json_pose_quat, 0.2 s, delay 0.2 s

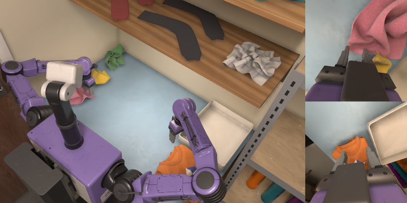R 420 -239 173, 0 0 -100, 94 -34 0, 60. L 433 388 36, 0 0 -100, 5 100 0, 42. Base. Camera -197 -507 1189, 53 37 -76, 61 -79 4
{"right": {"position": [0.420, -0.239, 0.173], "rotation": [0.001, 0.818, 0.575, -0.002], "gripper": 0.060}, "left": {"position": [0.433, 0.388, 0.036], "rotation": [0.002, -0.024, -1.000, 0.000], "gripper": 0.042}, "base": [0.000, 0.000, 0.000]}

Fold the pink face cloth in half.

{"left": {"position": [0.433, 0.388, 0.035], "rotation": [0.001, -0.023, -1.000, 0.000]}, "base": [0.000, 0.000, -0.001]}
